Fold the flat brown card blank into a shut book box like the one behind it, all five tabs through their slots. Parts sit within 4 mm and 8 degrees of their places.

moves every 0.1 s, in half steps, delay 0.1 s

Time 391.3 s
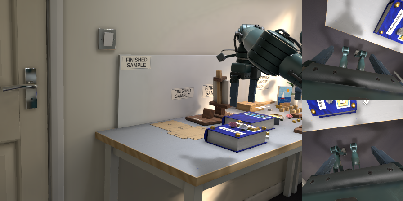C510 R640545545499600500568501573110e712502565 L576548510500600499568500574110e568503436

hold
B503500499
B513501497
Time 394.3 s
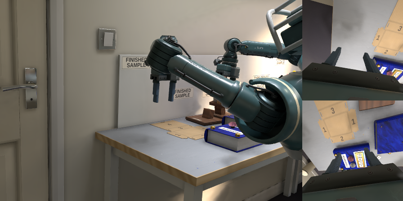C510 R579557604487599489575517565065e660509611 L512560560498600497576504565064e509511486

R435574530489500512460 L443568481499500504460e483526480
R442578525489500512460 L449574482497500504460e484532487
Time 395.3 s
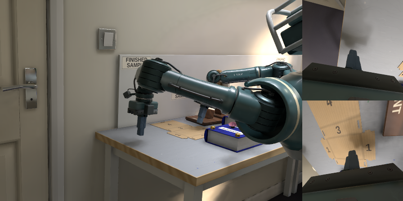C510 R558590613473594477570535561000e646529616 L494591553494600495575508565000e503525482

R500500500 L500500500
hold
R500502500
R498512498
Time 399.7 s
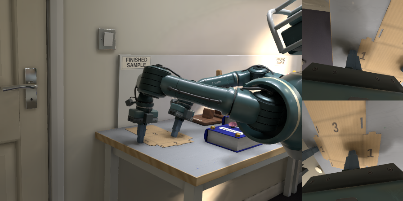C510 R527598581471593477570537561000e616533602 L495600559492600495582509557000e504529488

L510500510503506505500
L508498510506512509500
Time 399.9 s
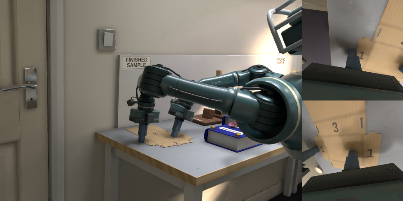C510 R527598581471593477570537561000e616533602 L495600559491599494582510557000e504529489

L507494507511512516500e499482485
L507492507514506521500e500478482
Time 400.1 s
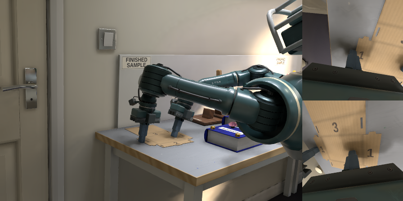C510 R527598581471593477570537561000e616533602 L495600560487599496583513554000e504529488

L511492508517500520500e499482484
L512492511516496513500
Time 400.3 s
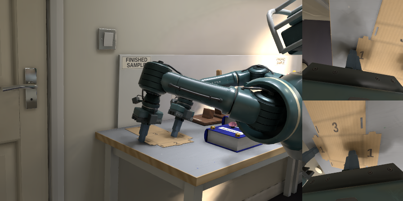C510 R527598581471593477570537561000e616533602 L495599559477597501583519553000e504526486

L514490511508492500500
L516490511503490484500
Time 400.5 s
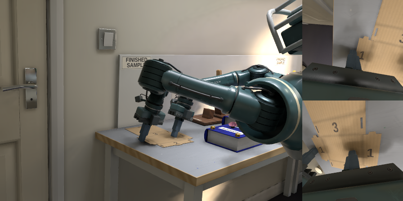C510 R527598581471593477570537561000e616533602 L495598559471595505580522556000e504525485

L516488511503494474500
R505530493 L514488511506498469500
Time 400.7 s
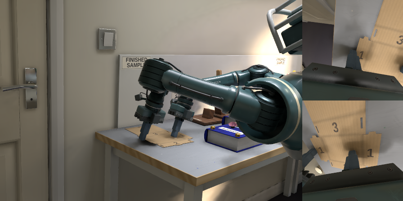C510 R527598581471593477570537561000e616533602 L496597560474597504579518559000e504525485

L516488511505504464500
L518490514503508464500
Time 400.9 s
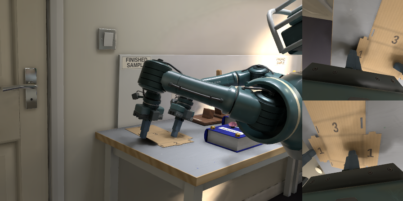C510 R527598581471593477570537561000e616533602 L496595560484599506579509560000e503526484

R507530495 L520494514503506466500
L521498516504504470500
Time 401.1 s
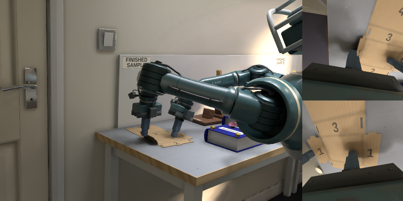C510 R527598581471593477570537561000e616533602 L498593562498600507582498558000e503527483

R507526497 L521500516507502475500
R507524497 L523500519512500478500
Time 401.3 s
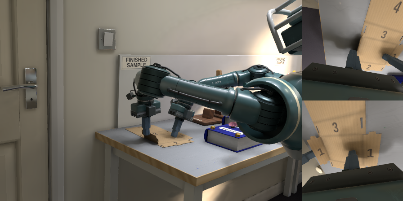C510 R527598581471593477570537561000e616533602 L500593563509599508582488557000e503529484

R505520497 L525502519514498478500
R505518497 L528504522514500478500
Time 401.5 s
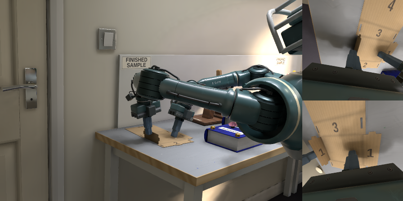C510 R527598581471593477570537561000e616533602 L503592565517598512580479556000e502531484

L530512522514500478500e497518495
L528522522514500480500
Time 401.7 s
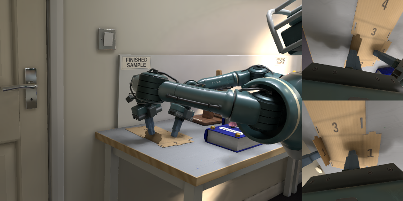C510 R527598581471593477570537561000e616533602 L506593567525595517578469555000e502534483

L519526516511500484500
L510522510508500489500
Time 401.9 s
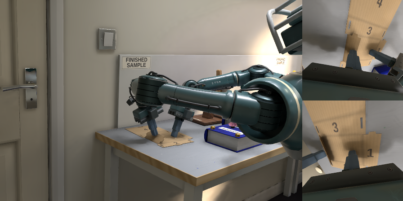C510 R527597581471593477570537561000e616533602 L509595570532592522575461553000e502536483

L503516505
L502514502500500498500
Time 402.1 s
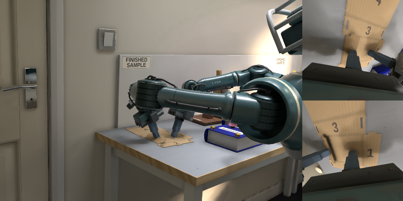C510 R527597581471593477570537561000e616533602 L511597571536590525574456551000e501538482

hold
L502508502
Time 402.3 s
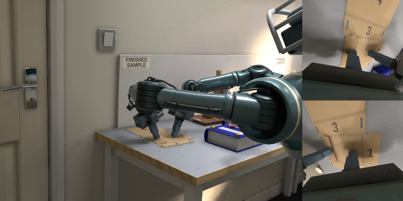C510 R527597581471593477570537561000e616533602 L511598571537589526573455551000e501539482

hold
hold
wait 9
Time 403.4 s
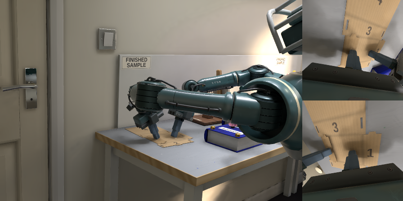C510 R527597581471593477570537561000e616533602 L511598571537589526573455551000e501539483

L502504502
L505488505497500506500
L509470506492500511500
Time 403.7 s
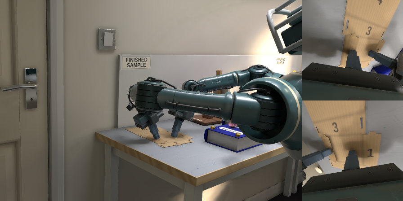C510 R527598581471593477570537561000e616533602 L511598571536590525573456551000e501539483

L505462505489500514500
L500468500489500516500
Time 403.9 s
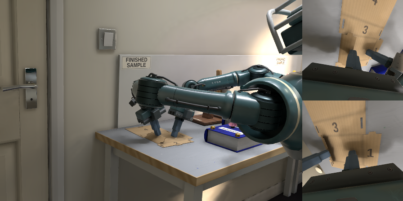C510 R527598581471593477570537561000e616533602 L512594571532592522575461553000e502537484

L489486494489500514500
L480504488491500513500
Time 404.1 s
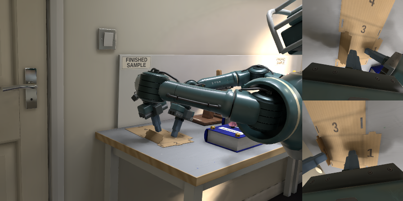C510 R527597581471593477570537561000e616533602 L512590571526595519578468554000e503533486

L478508486494500511500e502486500
L482504488495500507500
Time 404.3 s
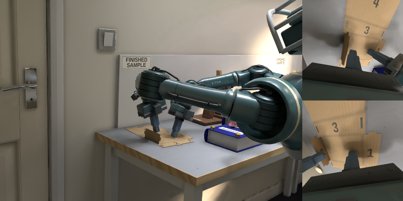C510 R527598581471593477570537561000e616533602 L510591570522596515579473555000e503532486

hold
R504514499
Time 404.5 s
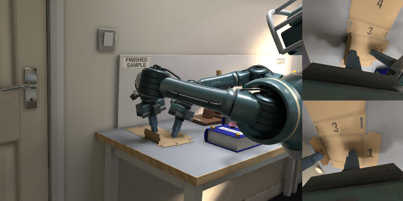C510 R527598581471593477570537561000e616533602 L508591569520597514580476556000e503530486

R502502498 L508504510500506488500
R502488502501500496500 L518506522500510478500
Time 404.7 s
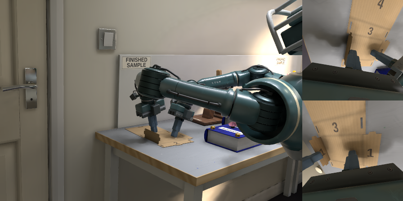C510 R527597581472593477570537561000e616533602 L508591569521597514580475555000e503530486

R515478515506502489500 L519508528501512474500
R533472529514506480500 L517510528503512472500
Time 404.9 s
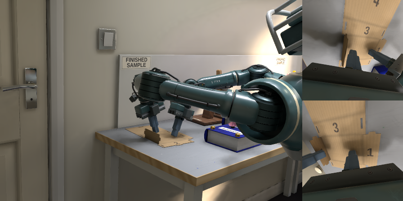C510 R527596581474594477571535561000e616533601 L510592572531594513579467552000e504533489

R544478537519508477500 L511514529503512472500
R547488540519506475500 L505520527501514474500
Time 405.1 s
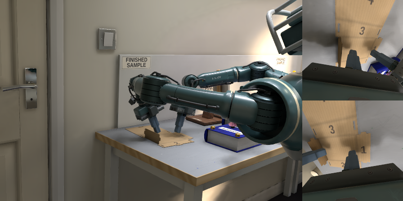C510 R532593585481597484575525561000e616529601 L512593575542590512577458547000e505536493

R547498542517506475500 L502522521501514474500
R543508539517506477500e496480491 L502524511501512474500
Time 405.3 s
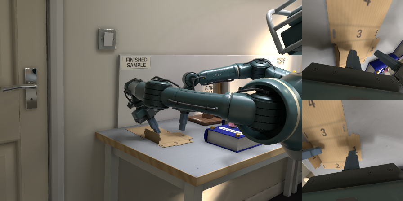C510 R537592590490599491578513561000e616526600 L512595578551585510575450543000e507541499

R535518529519506477500 L500528502501506484500
R524524521519506477500 L498530498
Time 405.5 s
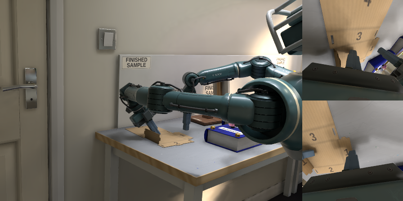C510 R542593594498600498581503559000e616523599 L512598578559580508572443540000e510545505

R512528511511504486500 L497524495
R502530502 L497524495
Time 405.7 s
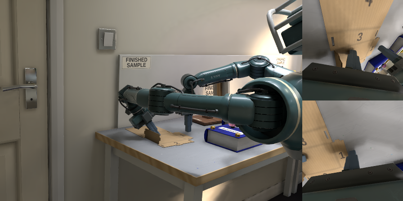C510 R544596595506600505582492557000e614523597 L512598578560579509571441539000e510547506

R498520502
hold
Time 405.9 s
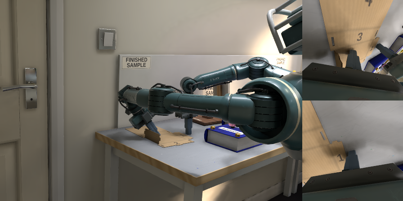C510 R544598596507600505582492557000e613525597 L512598578560579510571441539000e510547505

hold
R489504492 L499532496
R480502486 L501538496
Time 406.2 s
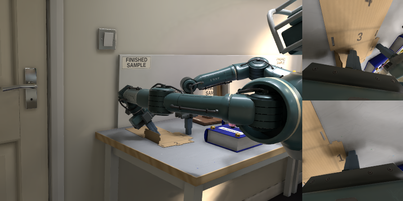C510 R544598596507600505582492557000e613525597 L512598578560579510571441538000e510547505

R480500486
R487500493 L503538496
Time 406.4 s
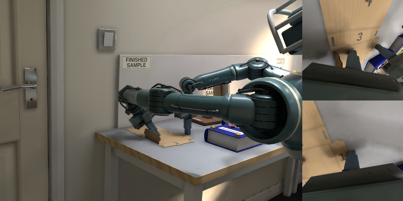C510 R542598594507600505582492557000e611525595 L512598578561579510571441538000e510547505

R489498496504494501500
R488494498512488502500
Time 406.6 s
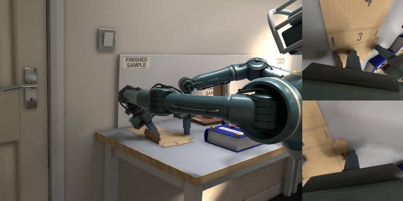C510 R542598594508600505582491557000e610526595 L512598578560579510571441538000e510547505

R488492498520488504500
R489494496525494507500
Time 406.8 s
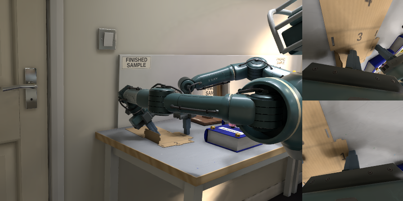C510 R542598594508599510579488559000e610524594 L512598578560579510571441538000e510547505

R489494496525500507500
R489492494519506508500
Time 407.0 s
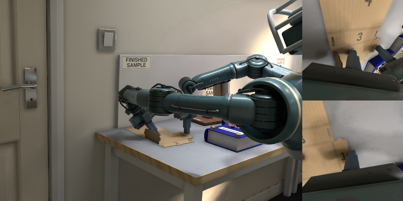C510 R542597594506598521578483559000e609521592 L512598578560579510571441538000e510547505

R487492493503508507500
R487490491486508507500
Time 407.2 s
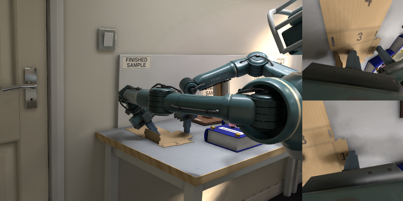C510 R542596594505596529580479556000e608519590 L512598578560579510571441538000e510547505

R487488491477506512500
R487488493473502515500 L501538496
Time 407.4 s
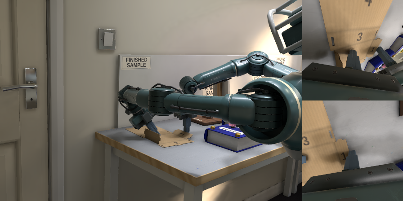C510 R541594593504597525582483554000e609519591 L512598578560579510571441538000e510547505

R485490491468498516500
R482492490467494514500
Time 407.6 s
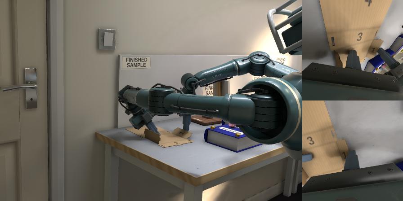C510 R541593592499599516584492554000e612519594 L512598578560579510571441538000e510547505

R480492490471494513500 L499538494
R478496488475496513500
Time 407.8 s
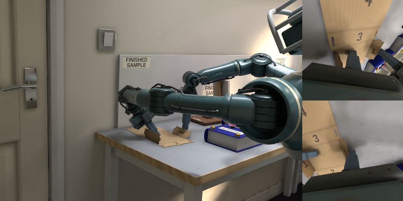C510 R539591591494600504583503556000e615521598 L512598578560579510571441538000e510547505

R474500485476498520500 L499536494
R472502484479500524500 L499532496
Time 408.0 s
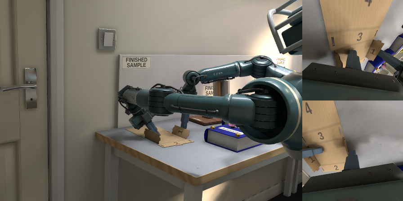C510 R537590590489599494581513557000e616524600 L512598578561579510571441538000e510547505

R469504484480500527500e524518521 L499528496
R465506481480500529500e520524520 L499524496
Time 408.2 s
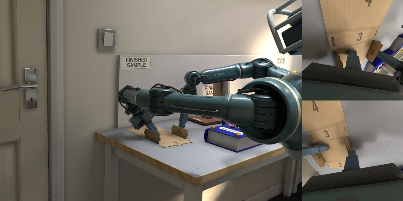C510 R534590588480597486580525555000e619526602 L512598578561579510571441538000e510547505

R465514479480500527500e517532518
R471522482483500525500e515540517
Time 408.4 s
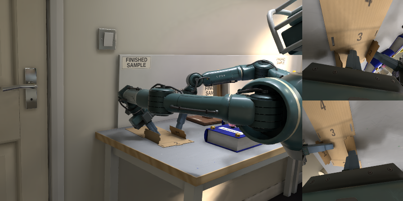C510 R531591586470593479576537553000e621528605 L512598578561579510571441538000e510547505

R478524486486500520500e514532513
R487522493489500514500e512528511
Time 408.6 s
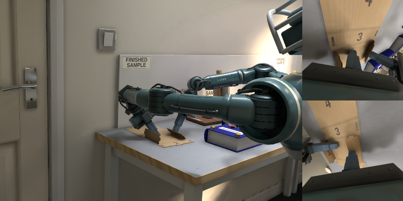C510 R528593584461588473572548550000e623533606 L512598578560579510571441539000e510547505

R493518496495500507500
R496514499
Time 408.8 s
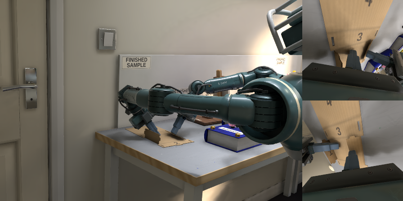C510 R526595583456584469569554548000e624536607 L512598578560579510571441539000e510547505

R496510499
hold
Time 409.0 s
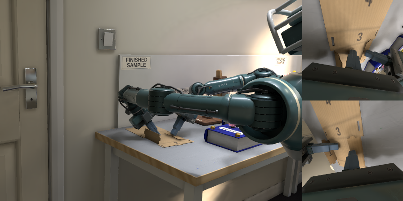C510 R526596583455584469569555548000e624537608 L512598578560579510571441539000e510547505

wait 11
R496504499
R494488497506500491500
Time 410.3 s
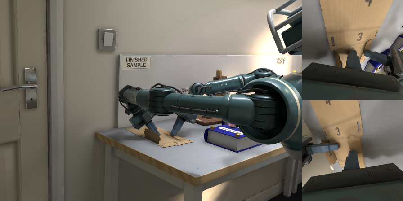C510 R526596583455584469569555548000e624537608 L512598578560579510571441539000e510547505

R491468496511500484500
R492462498514500480500
